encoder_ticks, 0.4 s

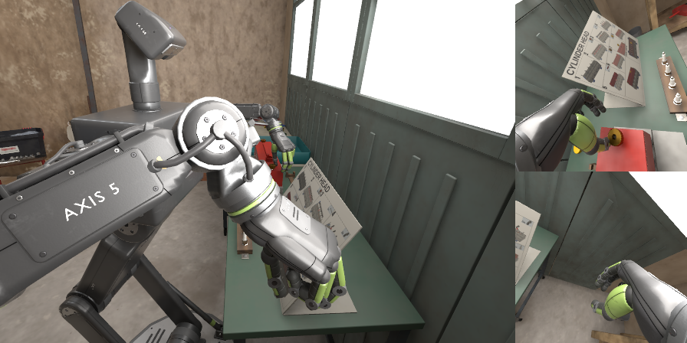R joints 102 80 -76 125 81 -84 44, 412 -324 1136, -1 0 -100, 100 1 -1, 25, tips 15 27 124, 24 67 126, 6 67 125, -10 40 66, -21 39 60. L joints 110 108 -106 122 106 -64 -33, 319 389 1009, 0 0 -100, -72 70 0, 46, tips 8 -13 124, 24 -75 125, 6 -75 125, -10 -40 66, -21 -39 60. Torso joints 448. Base. Camera 400 -566 1403, -16 90 -40, 98 19 3
3212,2963,1182,3466,2969,1094,2547,25,15,27,124,24,67,126,6,67,125,-10,40,66,-21,39,60,3301,3277,846,3439,3249,1317,1676,46,8,-13,124,24,-75,125,6,-75,125,-10,-40,66,-21,-39,60,448,0,0,2048

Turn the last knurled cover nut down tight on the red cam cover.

3213,2964,1182,3467,2970,1094,2547,25,15,27,124,24,67,126,6,67,125,-10,40,66,-21,39,60,3290,3293,854,3491,3232,1328,1714,36,15,-24,124,24,-74,126,6,-74,125,-10,-40,65,-21,-39,60,448,0,0,2048
